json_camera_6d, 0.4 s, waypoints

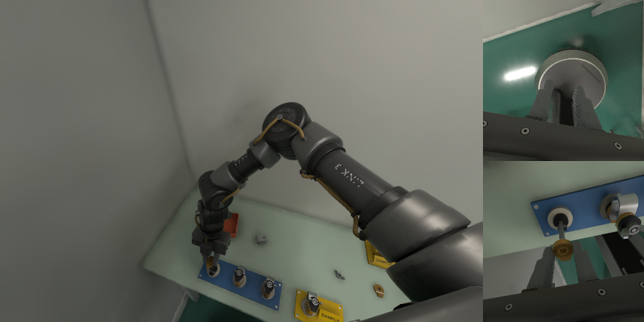R -101 326 598, -9 90 42, 95 21 -23, 27. L -283 542 488, 0 74 67, 74 -45 50, 30. Base. Camera 748, 0 -74 -67
{"right": {"position": [-0.101, 0.326, 0.598], "rotation": [0.298, -0.379, 0.876, 0.950, 0.208, -0.233], "gripper": 0.027}, "left": {"position": [-0.283, 0.542, 0.488], "rotation": [-0.669, -0.498, 0.551, 0.743, -0.448, 0.497], "gripper": 0.030}, "base": [0.000, 0.000, 0.000]}

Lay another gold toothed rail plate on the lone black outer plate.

{"right": {"position": [-0.102, 0.335, 0.607], "rotation": [0.292, -0.379, 0.878, 0.952, 0.203, -0.229], "gripper": 0.000}, "left": {"position": [-0.283, 0.542, 0.488], "rotation": [-0.669, -0.498, 0.552, 0.743, -0.448, 0.497], "gripper": 0.030}, "base": [0.000, 0.000, 0.000]}
